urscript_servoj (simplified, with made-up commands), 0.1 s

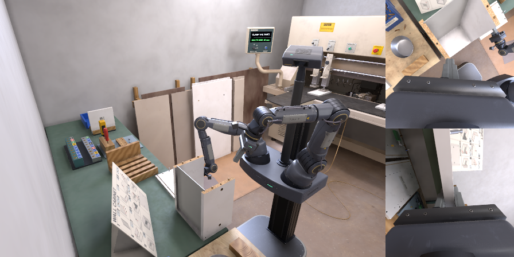R joints 45 70 3 110 -43 -89 -113, 517 -338 9, 100 -2 0, 0 0 100, 18. L joints -20 17 4 81 -13 67 -17, 507 90 382, 31 -27 -91, -65 -76 0, 0. Torso joints 576. Base. Camera 1156 693 946, -51 -74 -43, -82 57 -1
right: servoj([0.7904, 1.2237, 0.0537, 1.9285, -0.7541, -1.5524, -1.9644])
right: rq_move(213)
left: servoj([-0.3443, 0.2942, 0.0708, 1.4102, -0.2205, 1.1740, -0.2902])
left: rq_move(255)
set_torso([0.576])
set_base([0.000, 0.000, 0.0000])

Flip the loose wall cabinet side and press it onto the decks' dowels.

right: servoj([0.7857, 1.1743, 0.0582, 1.9771, -0.7446, -1.5488, -1.9622])
right: rq_move(255)
left: servoj([-0.3447, 0.2925, 0.0709, 1.4117, -0.2206, 1.1739, -0.2898])
left: rq_move(254)
set_base([0.000, 0.000, 0.0001])
